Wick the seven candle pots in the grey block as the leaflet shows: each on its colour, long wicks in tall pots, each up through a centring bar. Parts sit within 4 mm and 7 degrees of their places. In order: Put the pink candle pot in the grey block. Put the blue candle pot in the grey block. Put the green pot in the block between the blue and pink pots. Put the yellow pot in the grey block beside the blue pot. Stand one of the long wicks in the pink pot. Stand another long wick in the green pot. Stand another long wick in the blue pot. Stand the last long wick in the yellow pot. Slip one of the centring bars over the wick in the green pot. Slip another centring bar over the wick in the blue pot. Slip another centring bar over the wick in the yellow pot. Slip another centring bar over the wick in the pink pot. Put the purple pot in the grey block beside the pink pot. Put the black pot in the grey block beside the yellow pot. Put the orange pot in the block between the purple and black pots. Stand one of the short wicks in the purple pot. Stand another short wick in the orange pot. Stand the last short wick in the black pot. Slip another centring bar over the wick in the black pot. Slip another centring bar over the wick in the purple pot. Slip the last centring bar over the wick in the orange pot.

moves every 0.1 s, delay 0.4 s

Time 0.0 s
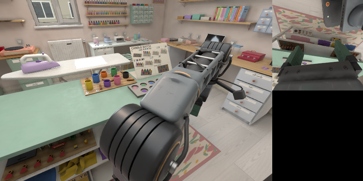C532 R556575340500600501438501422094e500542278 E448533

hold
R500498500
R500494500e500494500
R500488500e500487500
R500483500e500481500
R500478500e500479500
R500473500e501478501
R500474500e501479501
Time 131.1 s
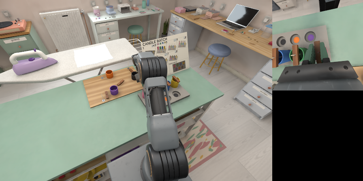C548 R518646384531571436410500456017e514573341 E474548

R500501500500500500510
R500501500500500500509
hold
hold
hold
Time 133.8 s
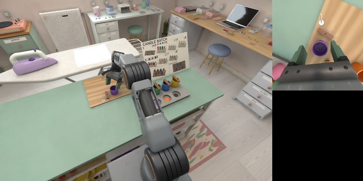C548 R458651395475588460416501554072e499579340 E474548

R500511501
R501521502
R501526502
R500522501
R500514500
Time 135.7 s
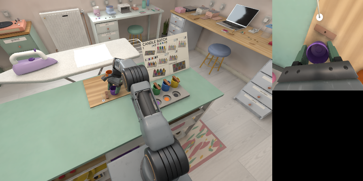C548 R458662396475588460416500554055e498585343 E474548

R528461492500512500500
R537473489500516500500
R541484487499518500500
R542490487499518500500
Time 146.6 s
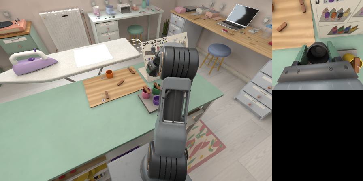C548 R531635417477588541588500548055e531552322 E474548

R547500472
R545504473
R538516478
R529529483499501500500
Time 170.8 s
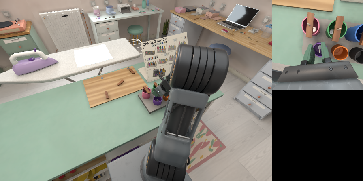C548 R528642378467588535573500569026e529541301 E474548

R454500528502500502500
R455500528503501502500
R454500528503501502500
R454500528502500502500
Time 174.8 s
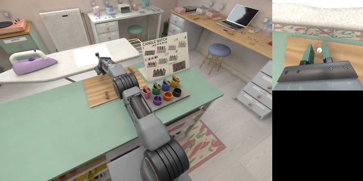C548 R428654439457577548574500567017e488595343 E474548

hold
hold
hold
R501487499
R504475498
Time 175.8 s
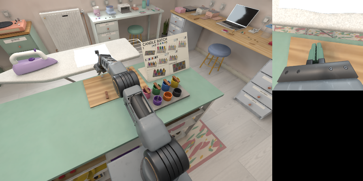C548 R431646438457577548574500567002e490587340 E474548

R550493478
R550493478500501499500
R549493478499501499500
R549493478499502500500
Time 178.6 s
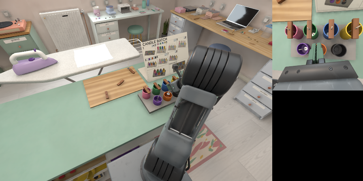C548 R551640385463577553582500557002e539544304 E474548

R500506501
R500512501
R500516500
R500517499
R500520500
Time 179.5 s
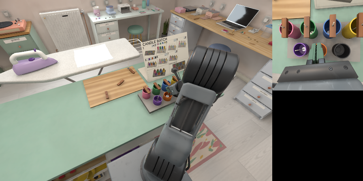C548 R551649385463577553582500557002e542547309 E474548

R500503500
hold
hold
R500501500500500500520
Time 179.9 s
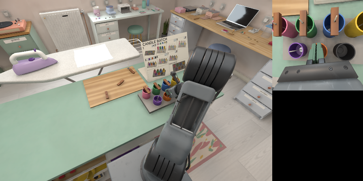C548 R551653385463577553582500557002e543549312 E474548

hold
hold
hold
hold
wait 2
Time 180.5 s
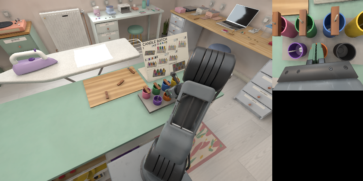C548 R551653385463577553582500557003e544549312 E474548

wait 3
R500488500
R499476501500500500506
R493465508501501500500
R486462518501501501500
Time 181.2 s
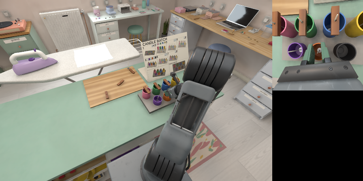C548 R551653385463577553582500557022e544549312 E474548

R477470529502502501500
R470482538503503502500
R465490542503504502500
R464492543503504502500
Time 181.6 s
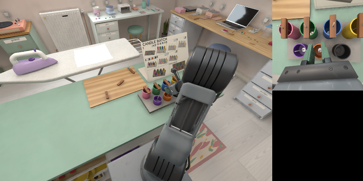C548 R549642387464576554583500556022e538545306 E474548

R464492543503504502500
R466493543504505502500
R466493543504505502500
R466492543504504501500
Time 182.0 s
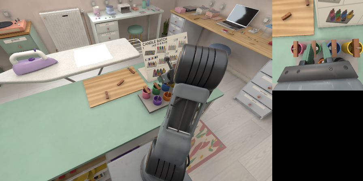C548 R536634403465573558585500552028e533546312 E474548

R466492543504504501500
R466492543504504502500
R465492543503504502500
R465492543503504501500
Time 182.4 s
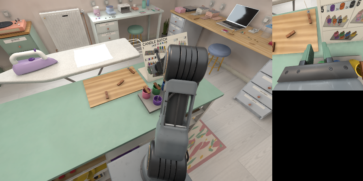C548 R521631422466569564588500547028e528551321 E474548

R465492543504504501500
R465493543504504502500
R466493544504505502500
R466495543504504501500
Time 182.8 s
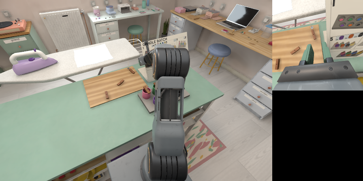C548 R506627440468566568591500542028e522560331 E474548

R469507538504504501500
R474521533503503501500
R484534521502502501500
R494541509
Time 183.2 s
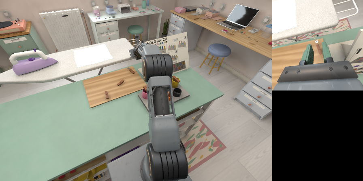C548 R489623460472561574593500536028e514575342 E474548

R500538502
R501530501
R500517501
hold
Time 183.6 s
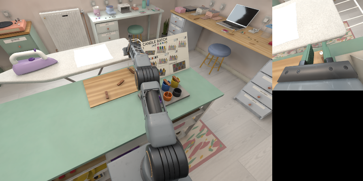C548 R481636470473559576595501533028e510594349 E474548

hold
hold
hold
R500509500
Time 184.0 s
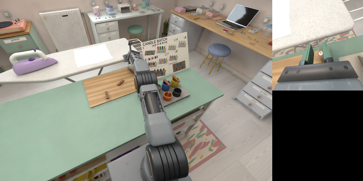C548 R481644470473559576595500533028e510598350 E474548

R500518500
R500523500
R500519500
R500512500
hold
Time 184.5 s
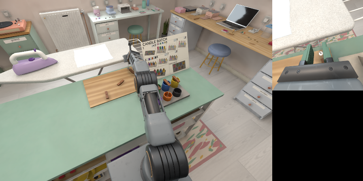C548 R481646470473559576595500532028e510600351 E474548

hold
hold
hold
R500500500500500500472
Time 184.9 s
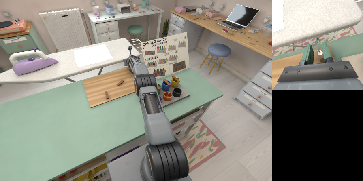C548 R481653470473559577595500533028e509603351 E474548

hold
hold
hold
hold
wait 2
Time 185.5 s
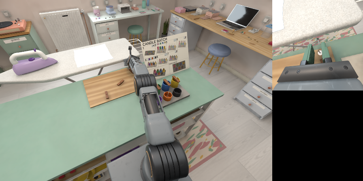C548 R481653470473559576595500533015e509603351 E474548

hold
hold
hold
R500487500
R500473500
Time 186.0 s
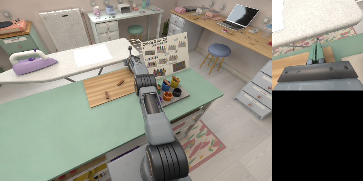C548 R481653470473559576595500533001e509603351 E474548

R500458500
R500450500
R500445499
R501445496
R502446494
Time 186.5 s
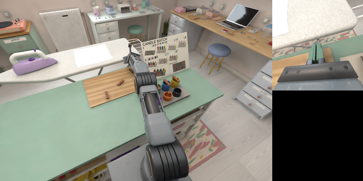C548 R481643470473559576595500533001e510598350 E474548

R505449490
R516460482
R528473473
R537487467
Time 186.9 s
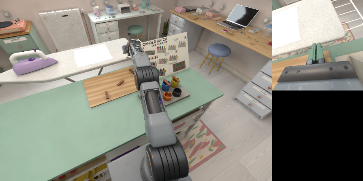C548 R482616468473559577595500533001e510587347 E474548

R541497466
R542503465500501499500
R542503465
R541503465499500500500
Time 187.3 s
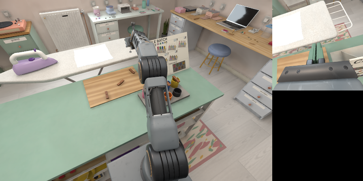C548 R492607458473558577595500532001e516567337 E474548

R541503465
R542504465
R542503465
R543503465
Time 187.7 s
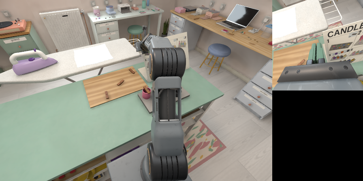C548 R510607443474558577595500532001e523553324 E474548

R543503466500501500500
R542503466
R542503466
R542503466499500500500
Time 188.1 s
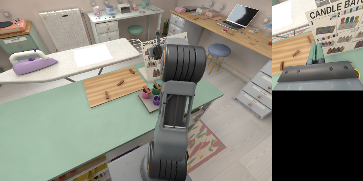C548 R528608428474558577595500532001e529546312 E474548

R542503466
R542503466
R542504466
R540509468
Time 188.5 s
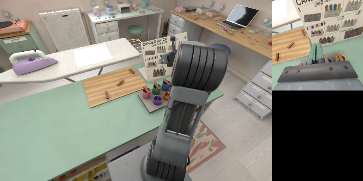C548 R546609412475558577595500531001e533542303 E474548

R536516471
R524529482
R510540493
R502545499
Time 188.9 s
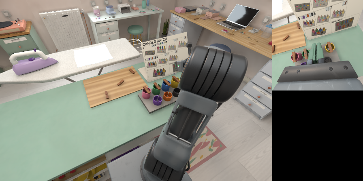C548 R563611398475559577595500531001e537541297 E474548

R500544499
R501537499
R500528500
R500515500
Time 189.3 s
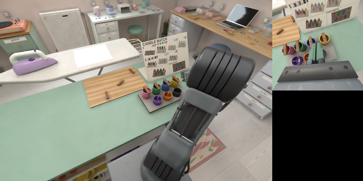C548 R569627393475559577595500531001e543544302 E474548

hold
hold
hold
hold
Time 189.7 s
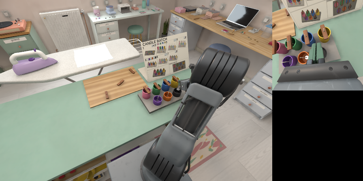C548 R570639393475559577595500531001e548548308 E474548

R500500500
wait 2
R500506501
R500512501
R500515501
R500516500
R500519500
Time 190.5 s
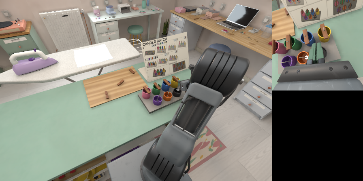C548 R570640393475559577595500531001e548548308 E474548

R500522500
R500516500
R500507500
R500503500
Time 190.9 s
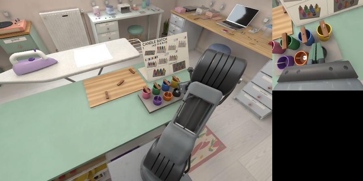C548 R570646393475559577595500531001e551552312 E474548

R500503500
hold
hold
hold
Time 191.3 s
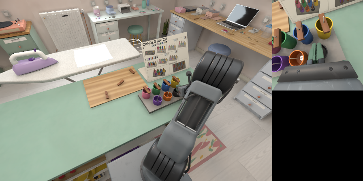C548 R570651393475559577595500531001e553554315 E474548

R500500500500500500521
hold
hold
hold
hold
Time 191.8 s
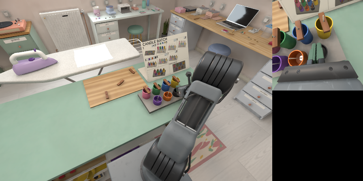C548 R570652393475559577595500531001e553554315 E474548

hold
hold
hold
R500490500
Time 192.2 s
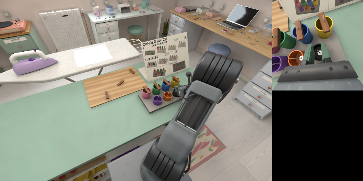C548 R570652393475559577595500531022e553554315 E474548

R499478501500500500513
R495465504
R488460510499499500500
R476466520498499499500
R465477527497498499500
R460484531497497499500
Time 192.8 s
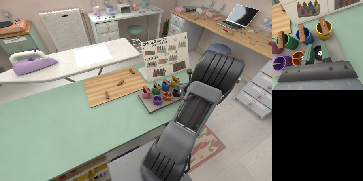C548 R569644394475559577595500531022e549550311 E474548

R459486532497497499500
R460487532497498499500
R460486532497497499500
R460486531497497498500
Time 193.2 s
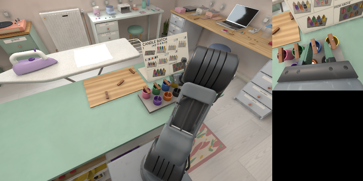C548 R556632404474562574594500534035e540547310 E474548

R460487531497498498500
R460486532497498499500
R460486532497497499500
R460486532497497499500
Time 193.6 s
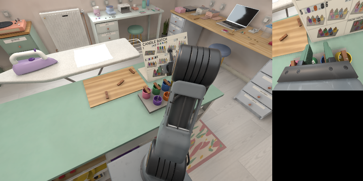C548 R536626420472567569593499538035e534548315 E474548

R459486532497497499500
R459486532497498499500
R460487532497498499500
R460487532497498499500
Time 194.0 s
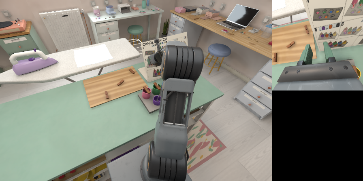C548 R521620432471570565591500541035e528552322 E474548

R461487531497497499500
R464492529498497499500
R467499528499498499500
R476514521499499499500
